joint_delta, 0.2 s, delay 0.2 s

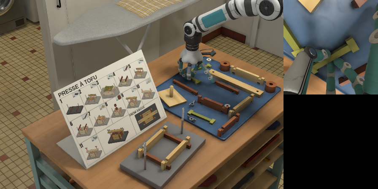R joints 10 78 49 0 53 -84, 752 -125 22, 0 0 -100, 27 96 0, 13, tips 0 -15 146, 109 -36 133, 8 12 145, -8 12 146, -110 -36 132. Torso joints 888. Base. Camera 15 1333 1086, 46 -67 -59, -82 -57 -1

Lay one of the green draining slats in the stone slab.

R471371673500455435487t500505497i491503507m498496498r502495497l510503508 B500500500
